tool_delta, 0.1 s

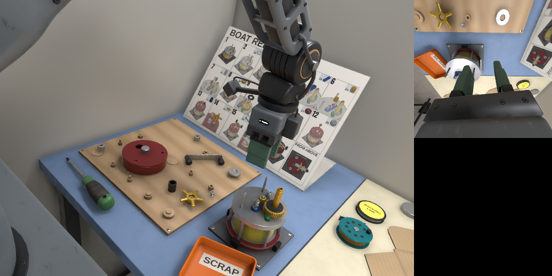R 157 329 507, 0 100 0, 53 1 85, 41. Base. Camera 455, 8 52 85, 99 -15 0

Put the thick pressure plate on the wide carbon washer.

R532532520499500501500 B500500500
